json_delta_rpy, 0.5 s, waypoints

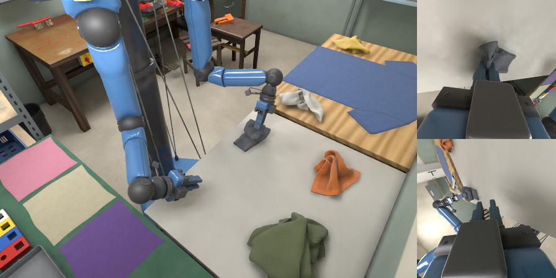R 391 -224 261, 21 80 -56, -14 -54 -83, 17. L 396 206 202, 2 -41 -91, 4 -91 41, 11. Base. Camera 780 -615 1047, -44 53 -72, 79 61 -3

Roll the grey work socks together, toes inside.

{"right": {"position": {"x": 0.1, "y": -0.2, "z": -0.2}}, "left": {"position": {"x": -1.3, "y": -22.5, "z": 14.6}, "rotation": {"roll": 16.0, "pitch": 0.7, "yaw": -3.1}, "grip": 0.06}}
